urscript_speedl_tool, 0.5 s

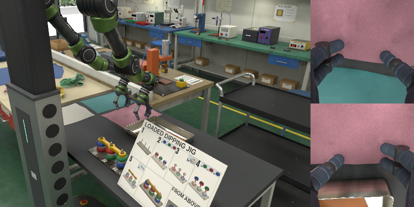R -64 782 1566, 0 100 1, 72 -1 70, 51, tips 0 -35 145, 12 34 147, -12 33 147. L -204 782 1711, 1 100 0, -71 1 -70, 51, tips 0 35 145, 12 -34 147, -12 -34 147. Base. Camera 814, 1 41 91, 100 -2 0

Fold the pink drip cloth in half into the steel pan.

speedl(in_tool([0.000, -0.001, 0.006, 0.00, 0.00, 0.00]), a=5) # right
rq_move(151) # right
set_thumb([0.000, 0.000, 0.000]) # right
set_index([0.000, 0.000, 0.000]) # right
set_middle([0.000, 0.000, 0.000]) # right
speedl(in_tool([0.001, -0.001, 0.006, 0.00, 0.00, 0.00]), a=5) # left
rq_move(151) # left
set_thumb([0.000, 0.000, 0.000]) # left
set_index([0.000, 0.000, 0.000]) # left
set_middle([0.000, 0.000, 0.000]) # left
set_base([0.000, 0.000, 0.000])
